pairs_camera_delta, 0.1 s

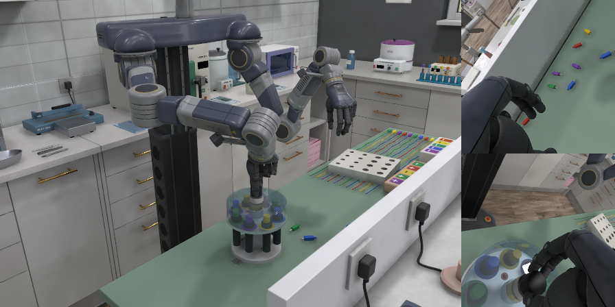R 66 92 1072, 2 92 38, 10 -38 92, 22, tips 15 28 124, 23 65 125, 6 66 125, -10 43 56, -22 42 51. L 337 -81 1323, 3 93 37, -28 -35 89, 46, tips 15 -16 125, 24 -77 126, 6 -77 126, -10 -40 66, -21 -39 60. Base. Camera 677, -2 -93 -38

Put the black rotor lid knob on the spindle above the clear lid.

R: position x=+0 y=+1 z=+0 rotation rx=-0.3 ry=+3.3 rz=+1.3 grip=-15 thumb thumb_x=+2 thumb_y=+25 thumb_z=-9 index index_x=-2 index_y=-13 index_z=-5 middle middle_x=+0 middle_y=-14 middle_z=-6 ring ring_x=+0 ring_y=-1 ring_z=+0 little little_x=+1 little_y=+0 little_z=+0 | L: position x=+0 y=+0 z=+0 rotation rx=+0.1 ry=+0.0 rz=-0.1 grip=+1 thumb thumb_x=+0 thumb_y=+0 thumb_z=+0 index index_x=+0 index_y=+1 index_z=+0 middle middle_x=+0 middle_y=+0 middle_z=+0 ring ring_x=+0 ring_y=+0 ring_z=-1 little little_x=+0 little_y=+0 little_z=+0 | base forward=+0 left=+0 turn_left=+0.0
